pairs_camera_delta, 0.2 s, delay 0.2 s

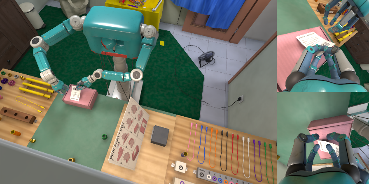R -582 -6 1255, 10 49 86, 93 -36 10, 30, tips 0 -22 122, 22 0 122, 0 22 122, -22 0 122. L -477 -34 1275, -83 48 28, -50 -43 -75, 0, tips 0 6 123, 6 0 122, 0 -6 122, -6 0 123. Base. Camera 1253, 1 -47 -88

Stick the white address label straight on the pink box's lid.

R: position x=+61 y=+22 z=+3 rotation rx=+3.2 ry=+4.5 rz=+19.2 grip=-8 thumb thumb_x=+0 thumb_y=+2 thumb_z=+0 index index_x=-2 index_y=+0 index_z=+0 middle middle_x=+0 middle_y=-2 middle_z=+0 ring ring_x=+2 ring_y=+0 ring_z=+0 | L: position x=+1 y=+5 z=+23 rotation rx=+4.1 ry=+0.6 rz=-0.3 thumb thumb_x=+0 thumb_y=-16 thumb_z=-10 index index_x=-25 index_y=+2 index_z=-20 middle middle_x=+0 middle_y=+21 middle_z=-15 ring ring_x=+23 ring_y=+3 ring_z=-16 | base forward=+0 left=+0 turn_left=+0.0
